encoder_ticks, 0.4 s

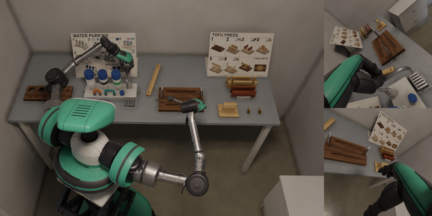R joints 96 81 -55 120 -97 88 -144, 462 -317 305, 0 0 -100, 100 1 0, 96, tips 15 -12 123, 21 106 124, 4 106 125, -13 107 122, -28 104 102. L joints 97 46 -69 77 103 -77 -31, 600 180 239, -1 0 -100, -48 88 0, 0, tips 17 -43 123, 24 -53 125, 6 -49 124, -10 -41 62, -21 -39 57. Torso joints 214. Base. Camera -374 -606 1533, 52 29 -80, 50 -87 1
3140,2970,1418,3409,939,3052,415,96,15,-12,123,21,106,124,4,106,125,-13,107,122,-28,104,102,3155,2567,1258,2921,3224,1176,1701,0,17,-43,123,24,-53,125,6,-49,124,-10,-41,62,-21,-39,57,214,0,0,2048

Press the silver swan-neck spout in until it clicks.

3138,2968,1415,3408,937,3050,415,96,15,-12,123,21,106,124,4,106,125,-13,107,122,-28,104,102,3221,2604,1276,3063,3243,1136,1842,26,15,-27,125,24,-68,125,7,-68,125,-10,-41,66,-21,-39,60,216,0,0,2048
